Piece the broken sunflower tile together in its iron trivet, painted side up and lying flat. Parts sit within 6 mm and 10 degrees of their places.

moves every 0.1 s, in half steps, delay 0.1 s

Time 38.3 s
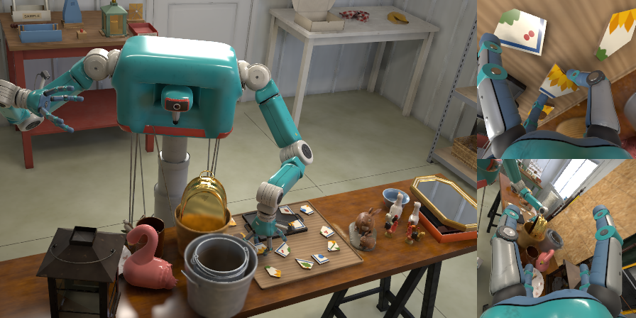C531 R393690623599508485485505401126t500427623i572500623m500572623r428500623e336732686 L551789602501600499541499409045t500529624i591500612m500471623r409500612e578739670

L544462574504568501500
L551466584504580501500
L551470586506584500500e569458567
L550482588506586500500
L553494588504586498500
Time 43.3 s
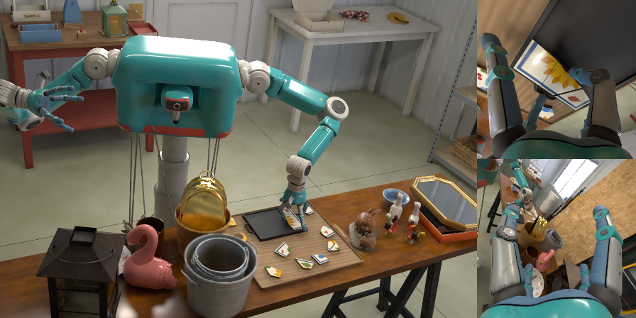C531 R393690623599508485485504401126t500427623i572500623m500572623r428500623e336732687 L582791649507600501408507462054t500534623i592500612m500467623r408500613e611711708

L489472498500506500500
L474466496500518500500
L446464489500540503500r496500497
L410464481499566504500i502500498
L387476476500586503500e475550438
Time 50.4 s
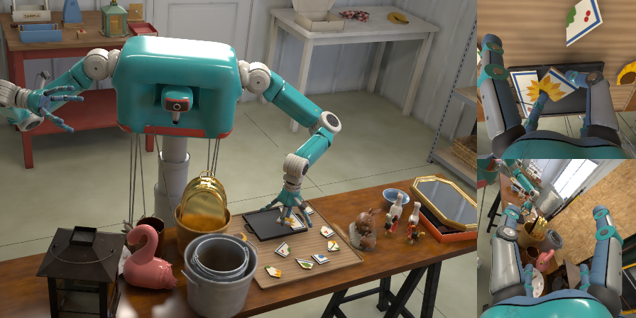C531 R393690623599508485485505401126t500427623i572500623m500572623r428500623e336732686 L572782631500600492471492405041t500527623i590500613m500472623r411500615e605723700

L501516517499418501500
L499522513499436501500
L499526507499460499500
L499522504501480499500
L499510501
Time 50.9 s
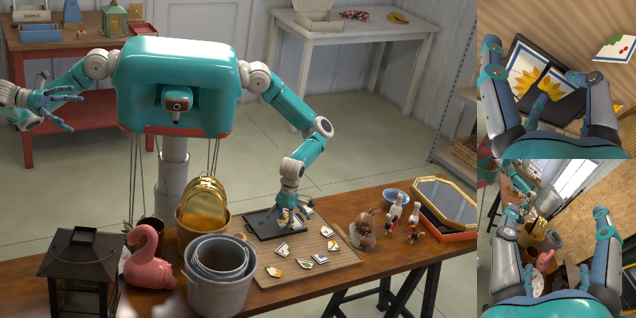C531 R393690623599508485485504401126t500427623i572500623m500572623r428500623e336732686 L573788634504600491528490405041t500527623i590500613m500472623r411500615e600731706

hold
hold
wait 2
L501498501499498501500
L504498501500496503500
L504500501
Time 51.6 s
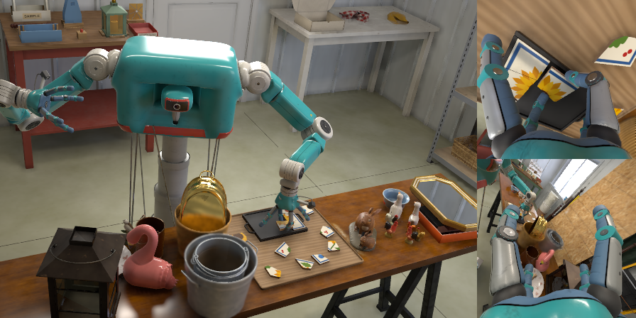C531 R393690623599508485485504401126t500427623i572500623m500572623r428500623e336732686 L573789634504600492530491405041t500527623i590500613m500472623r411500615e600732706

L501504501
L499510501
L499512501
L501506501
L504502501
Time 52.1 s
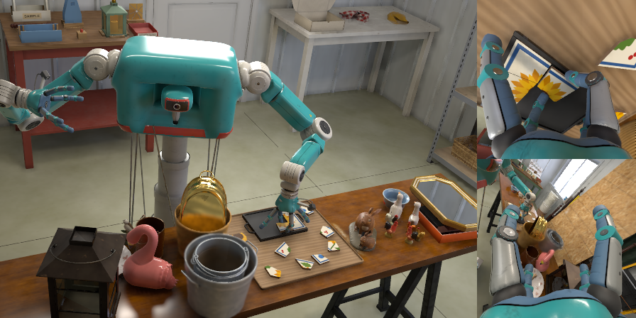C531 R393690623599508485485504401126t500427623i572500623m500572623r428500623e336732686 L573791634503600492531492405041t500527623i590500613m500472623r411500615e599733706

hold
hold
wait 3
Lt500499500m500502499r498500499
Lt500501500m500501500r499500500
Lt500501500m500499500
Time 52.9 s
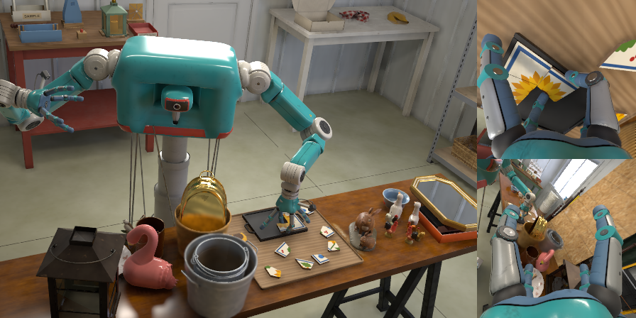C531 R393690623599508485485504401126t500427623i572500623m500572623r428500623e336732686 L574791634503600492531492405042t500527623i590500613m500472623r411500614e599733706

Lt500503500m500497500
Lt500503500m500496500
Lt500504500i502500499r497500498
Li504500497r495500496
Li504500497r494500495
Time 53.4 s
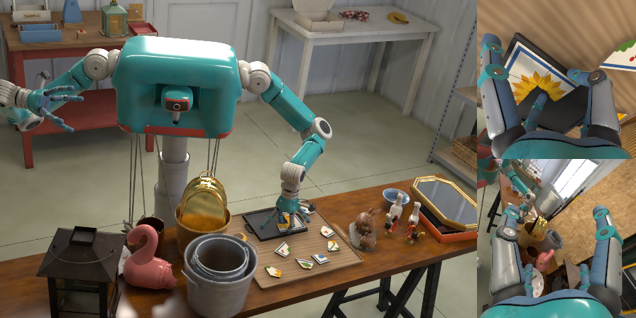C531 R393690623599508485485504401126t500427623i572500623m500572623r428500623e336732686 L574791634503600492531492405050t500531623i592500612m500468623r411500614e599733706

Li503500497
Li503500498r496500496
hold
hold
L500488500t500502500m500498500
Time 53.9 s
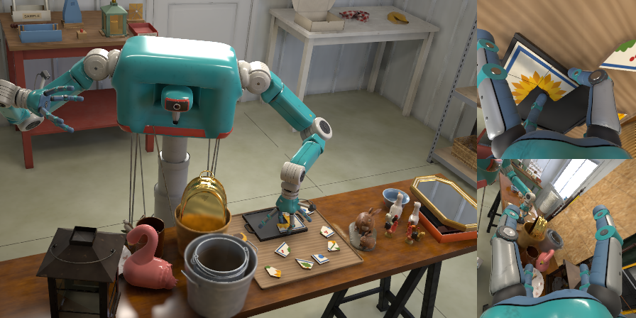C531 R393690623599508485485504401126t500427623i572500623m500572623r428500623e336732686 L574791634503600492531492405052t500532623i596500609m500468624r405500609e599733706

L499478499500498500500
L498468485500490500500
L498466463503478500500e488510462
L495476428506458503500e468524428
L492492401506442505500e451528402
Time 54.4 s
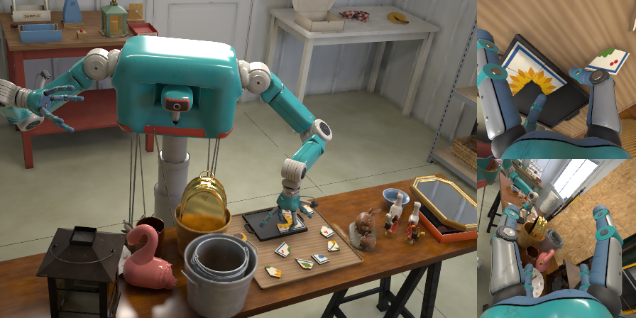C531 R393690623599508485484504401126t500427623i572500623m500572623r428500623e336732686 L573785629504600494543493410055t500534623i596500609m500466624r404500608e599733702

L492508398504442504500e445524402
L492518413503448503500
L494524441503464503500
L497526468501480501500
L499516489
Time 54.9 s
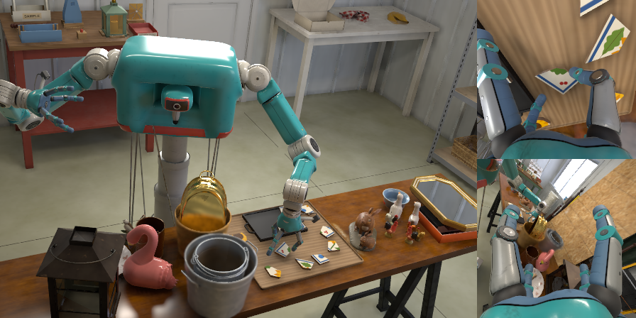C531 R393690623599508485484505401126t500427623i572500623m500572623r428500623e336732687 L571789606501600499578499437055t500534623i596500609m500466624r404500608e586738679

L501502499499498499500
hold
L499498501
hold
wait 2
L500504503t500494500m500506500
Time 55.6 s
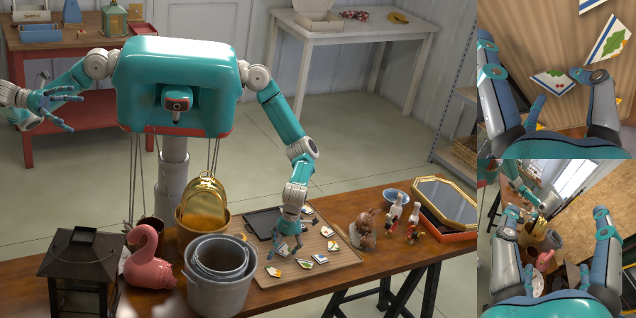C531 R393690623599508485485504401126t500427623i572500623m500572623r428500623e336732687 L571791605501600499579498439055t500534623i596500609m500466624r404500608e584739678

L500512503
L499512501t500494500m500506500
L499508501t500494500m500506500
Lt500494500m500506500
Lt500494500m500506500
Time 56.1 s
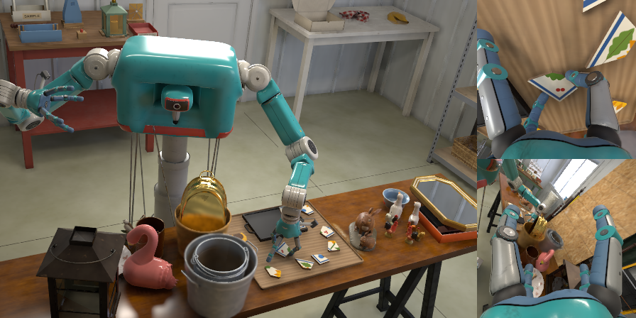C531 R393690623599508485485504401126t500427623i572500623m500572623r428500623e336732687 L571794606501600499579498439041t500526624i596500609m500473624r404500608e584739678

L500498500t500497499i499500501m500505498r501500501
Li497500502r502500502
Li497500503
Li497500503r503500503
L501490501i497500503r504500503
L500480503i499500501r504500503
